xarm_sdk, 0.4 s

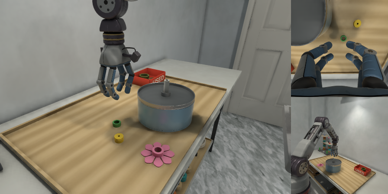R 870 265 130, -1 0 -100, 0 100 0, 35, tips 18 -26 146, 18 25 146, -18 25 147, -18 -25 147. Base. Camera 509 640 362, 50 -75 -44, -83 -56 1
arm.set_servo_cartesian([869.8, 265.4, 130.2, -179.7, -0.5, 179.9])
arm.set_gripper_position(235)
arm.move_thumb(18.1, -25.8, 146.3)
arm.move_index(18.4, 25.1, 146.5)
arm.move_middle(-18.4, 25.1, 146.6)
arm.move_ring(-18.4, -25.4, 146.5)
base.move(0.0, 0.0, 0.0)

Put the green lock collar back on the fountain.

arm.set_servo_cartesian([884.8, 282.8, 61.8, -180.0, -0.2, 179.9])
arm.set_gripper_position(234)
arm.move_index(18.4, 25.2, 146.4)
arm.move_middle(-18.4, 24.9, 146.8)
arm.move_ring(-18.4, -25.1, 146.5)
